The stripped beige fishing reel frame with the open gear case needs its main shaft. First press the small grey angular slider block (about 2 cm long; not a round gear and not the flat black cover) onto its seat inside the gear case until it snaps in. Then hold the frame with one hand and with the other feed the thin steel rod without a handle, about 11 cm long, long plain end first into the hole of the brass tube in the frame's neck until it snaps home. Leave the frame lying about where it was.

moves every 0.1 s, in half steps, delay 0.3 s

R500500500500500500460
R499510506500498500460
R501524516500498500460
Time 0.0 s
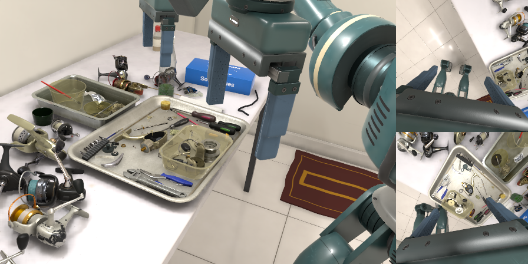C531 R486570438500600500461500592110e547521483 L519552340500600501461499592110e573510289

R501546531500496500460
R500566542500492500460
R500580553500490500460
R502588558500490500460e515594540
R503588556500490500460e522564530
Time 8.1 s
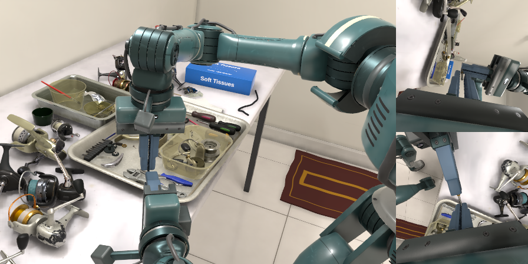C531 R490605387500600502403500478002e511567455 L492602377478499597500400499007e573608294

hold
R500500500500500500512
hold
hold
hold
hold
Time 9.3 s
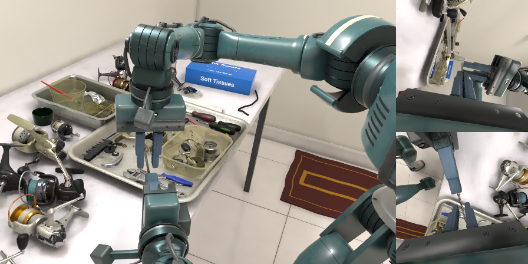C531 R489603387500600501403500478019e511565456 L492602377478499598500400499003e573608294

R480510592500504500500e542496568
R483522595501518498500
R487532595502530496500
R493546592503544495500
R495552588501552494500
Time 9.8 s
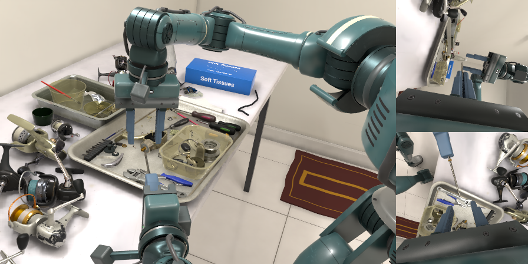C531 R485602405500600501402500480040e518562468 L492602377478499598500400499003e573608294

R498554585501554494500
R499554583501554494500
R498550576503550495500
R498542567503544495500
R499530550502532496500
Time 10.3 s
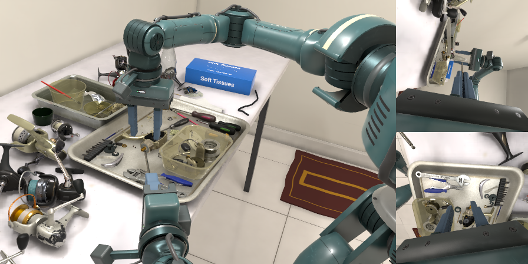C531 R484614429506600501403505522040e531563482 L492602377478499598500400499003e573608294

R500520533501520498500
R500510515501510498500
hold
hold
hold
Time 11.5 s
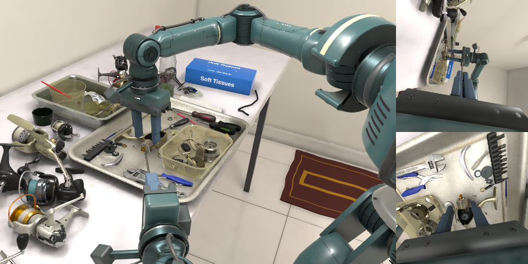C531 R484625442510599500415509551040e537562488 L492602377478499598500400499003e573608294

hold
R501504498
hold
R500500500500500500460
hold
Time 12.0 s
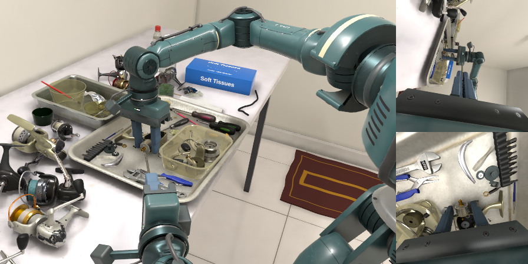C531 R484632442510599499415509552040e537564487 L492602377478499598500400499003e573608294

hold
hold
hold
hold
hold
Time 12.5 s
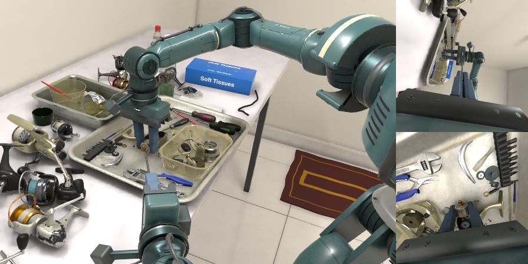C531 R484632442510599499415509552028e537564487 L492602377478499598500400499003e573608294

hold
R500484500
R500464500
R501444498
R501434494500496500500
R499436478499484502500
R500446456500468504500
R501460436499456506500
R501472426499450506500
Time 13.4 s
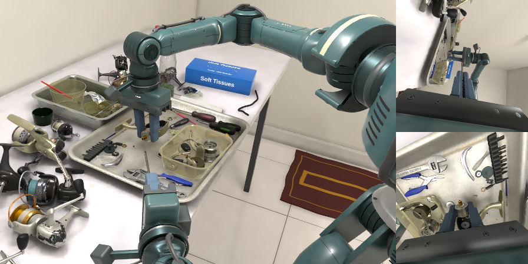C531 R484622441510599499414509551028e538562488 L492602377478499598500400499003e573608294

R499478420497446505500
R499478420497446505500
R499478425497448507500
R501480430497452507500e465496462
R503486446498466504500e471496467
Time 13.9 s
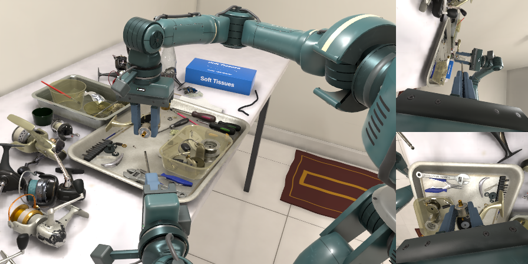C531 R484612425505600501401505515028e530564481 L492602377478499598500400499003e573608294

R503490460499480502500
R503494470499490502500
R505494476
R506494478
R504496482500500500500
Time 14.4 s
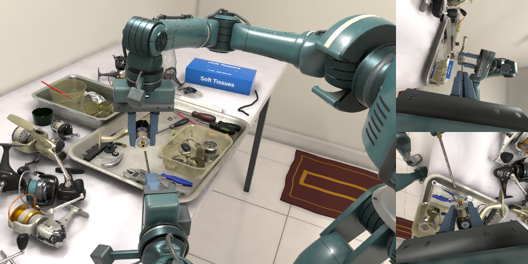C531 R484607409501600500402501479028e521564473 L492602377478499598500400499003e573608294

R503498488
hold
R500498500
hold
hold
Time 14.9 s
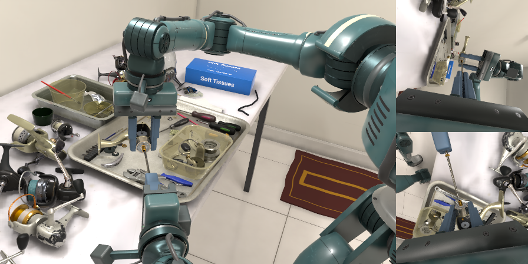C531 R485606404500600500403500477028e519565469 L492602377478499598500400499003e573608294

hold
hold
L500502500
L499504502
hold
L500500504
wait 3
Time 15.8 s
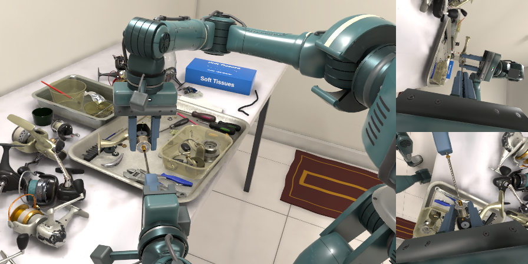C531 R485606404500600500403500477028e519565469 L492602378478499598500400499003e573608294

hold
hold
hold
hold
L497500501
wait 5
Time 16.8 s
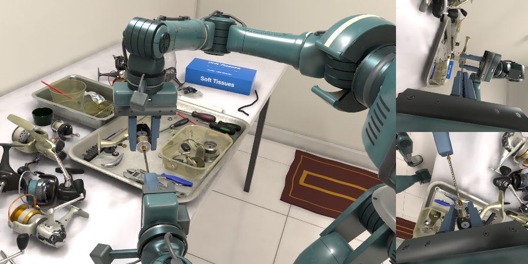C531 R485606404500600500403500477028e519565469 L491602378478499598500400499003e573608295

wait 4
L499498502
L497498505
L498498508
L498500508
L498500510
R501500498 L501500498
hold
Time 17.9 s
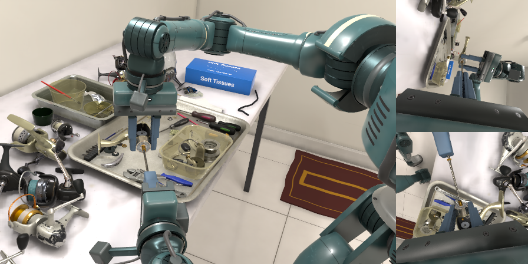C531 R485606404500600500403500477028e519565469 L491602379478499598500400499003e572607295

R501498498
hold
hold
L500500500
L501500498
L503500495
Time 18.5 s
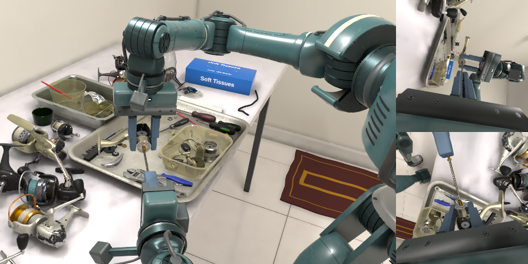C531 R485606404501600500403500477028e519565469 L491602379478499598500400499003e572607295

L502500492
L502498496
L499498502
hold
R500500500
hold
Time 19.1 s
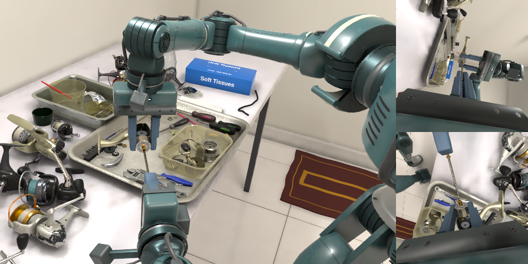C531 R485606404500600500403500477028e519565469 L492602378478499598500400499003e573608295

hold
hold
hold
hold
L502502501
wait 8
L499500502
L498500504
L497500505
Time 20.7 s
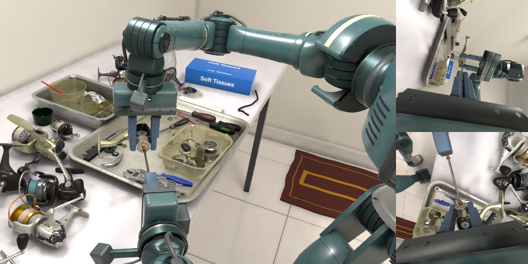C531 R485606404500600500403500477028e519565469 L492602378478499598500400499003e573608295

L498500508
L498500508
L498500508
L497500505
L498500504
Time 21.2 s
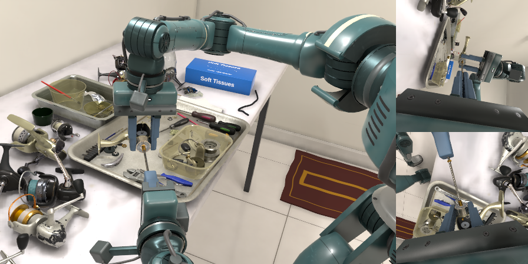C531 R485606404500600500403500477028e519565469 L491602380478499598500400499003e572608296

hold
hold
L497500512
L494500522
L494500528
L494498528
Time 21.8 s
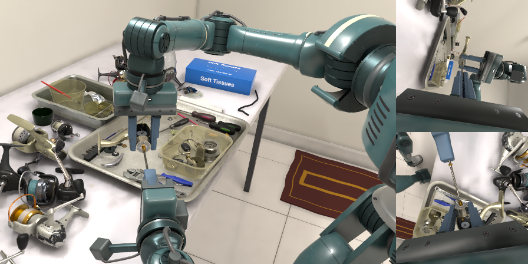C531 R485606404500600500403500477028e519565469 L491602381478499598500400499003e572607297

L494498528
L494500528
L494500528
L492500527
L493498525
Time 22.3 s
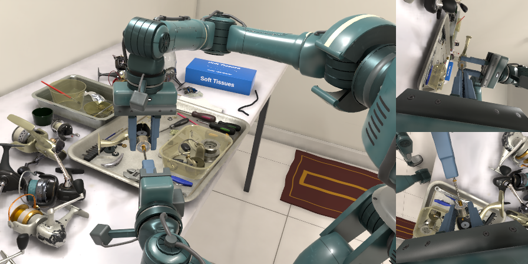C531 R485606404500600500403500477028e519565469 L489602388478499598500400499003e569607301

L494500522
L496498518
L497500512
L497500505
hold
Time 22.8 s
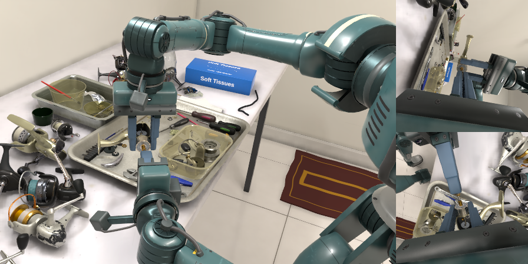C531 R485606404500600500403500477028e519565469 L488602395478499598500400499003e567605307

hold
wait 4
L500500500500500500514
hold
hold
hold
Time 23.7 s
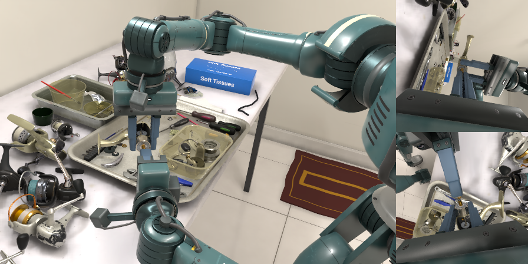C531 R485606404500600500403500477028e519565469 L487602396478499598500400499003e566605308

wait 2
R495500515 L503500488
R492500532500504500500 L505500474
R494504546501514498500 L509500460
R497510554502524496500 L512500455
R499516565502538496500 L509500460
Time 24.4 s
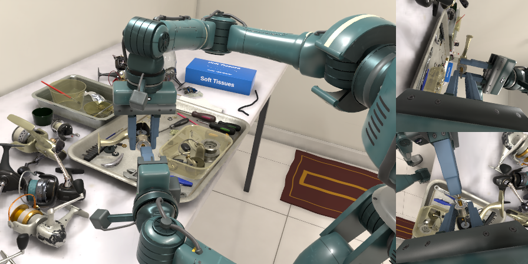C531 R485606406500600500403500477028e519565470 L487602394478499598500400499017e567605308

R499520574503548495500 L506500472
R499522579503554493500 L504498486
R499524579503554493500
R501526580503554495500 L498500499
R501528575503550495500
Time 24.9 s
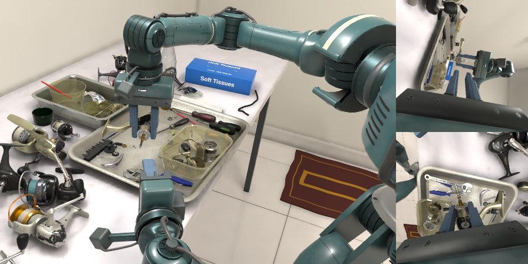C531 R484610422504600501400504508028e527564479 L490602385478499598500400499017e570607300

R500538557503540495500 L500500500
R499546537502526496500
R501554518501514498500
R501556507
R500546500
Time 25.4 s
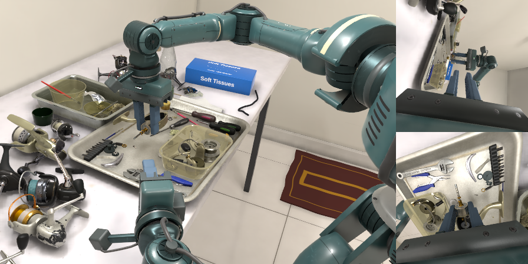C531 R484618440510600500413509549028e537562487 L490602385478499598500400499017e570607300

R500532500
R500520500
R500514500
hold
R501502498500500500512
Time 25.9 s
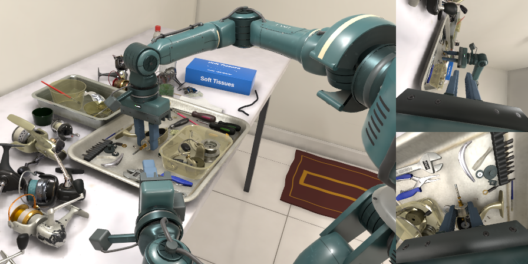C531 R484630442510599500415509552028e537564488 L490602385478499598500400499017e570607300

hold
hold
hold
hold
hold
